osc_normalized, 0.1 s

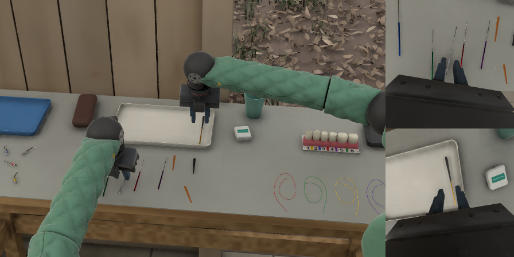R 919 -568 58, 15 -20 -97, -82 -58 0, 28. L 934 -260 37, 18 -36 -92, -89 -46 0, 18. Camera 27 538 1069, 51 -62 -59, -77 -64 0

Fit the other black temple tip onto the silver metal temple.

[-0.072, 0.114, 0.000, -0.004, 0.000, 0.007, 0.50, 0.000, 0.001, 0.000, 0.000, 0.000, 0.000, 0.67]
